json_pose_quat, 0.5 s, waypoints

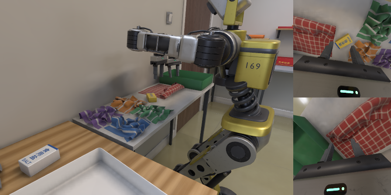R 457 -319 108, -16 1 -99, 40 92 -6, 53. L 424 -66 157, 0 -1 -100, -4 100 -1, 54. Base. Camera -150 805 413, 57 -75 -35, -79 -61 1
{"right": {"position": [0.457, -0.319, 0.108], "rotation": [0.081, -0.206, -0.975, 0.011], "gripper": 0.053}, "left": {"position": [0.424, -0.066, 0.157], "rotation": [0.001, 0.019, -1.000, 0.003], "gripper": 0.054}, "base": [0.000, 0.000, 0.000]}

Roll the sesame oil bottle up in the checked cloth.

{"right": {"position": [0.431, -0.304, 0.112], "rotation": [0.006, -0.355, -0.935, 0.000], "gripper": 0.058}, "left": {"position": [0.384, -0.007, 0.190], "rotation": [0.001, 0.019, -1.000, 0.001], "gripper": 0.062}}
